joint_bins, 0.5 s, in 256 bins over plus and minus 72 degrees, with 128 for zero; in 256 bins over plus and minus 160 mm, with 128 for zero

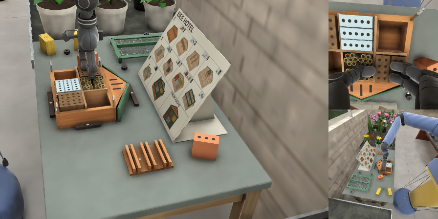R joints 88 54 -119 117 -63 -14 69, 587 -327 80, -1 1 -100, 15 99 0, 33, tips 0 -30 159, 15 26 161, -15 25 161. Torso joints 908. Base. Camera 281 -1409 754, 40 69 -60, 89 -45 7

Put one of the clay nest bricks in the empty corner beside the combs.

133 117 129 130 123 131 126 79 128 125 128 128 133 127 128 133 128 128 128 128 128
